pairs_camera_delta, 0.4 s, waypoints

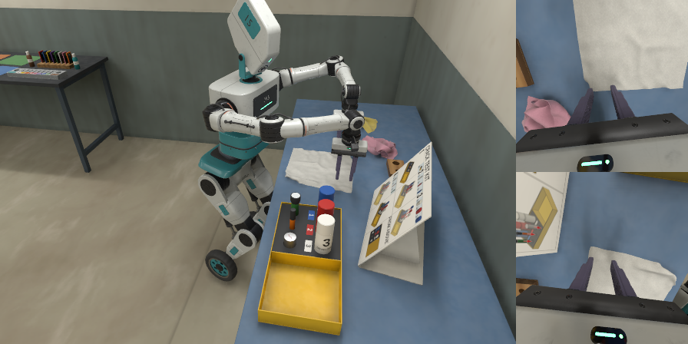R 349 19 1419, 1 80 60, -98 -12 18, 42. L 399 -124 1625, 0 84 54, -99 -9 14, 42. Base. Camera 888, -1 -82 -57

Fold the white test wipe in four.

R: position x=+26 y=+32 z=+13 rotation rx=-0.5 ry=+0.6 rz=+0.1 | L: position x=+27 y=+32 z=+14 rotation rx=-0.4 ry=+2.7 rz=+1.6
